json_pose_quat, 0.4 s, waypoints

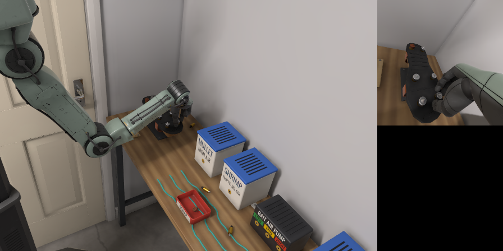R 655 -109 118, 0 0 -100, 92 40 0, 23, tips 20 35 148, 31 77 150, 8 77 150, -14 48 79. Base. Camera -297 -788 1014, 66 43 -62, 60 -79 9
{"arm": {"position": [0.655, -0.109, 0.118], "rotation": [0.003, 0.550, 0.835, -0.001], "gripper": 0.023, "thumb": [0.020, 0.035, 0.148], "index": [0.031, 0.077, 0.150], "middle": [0.008, 0.077, 0.150], "ring": [-0.014, 0.048, 0.079]}, "base": [0.000, 0.000, 0.000]}

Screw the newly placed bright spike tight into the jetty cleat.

{"arm": {"position": [0.657, -0.110, 0.118], "rotation": [-0.001, 0.254, 0.967, 0.002], "gripper": 0.022, "thumb": [0.020, 0.035, 0.149], "ring": [-0.014, 0.049, 0.079]}}
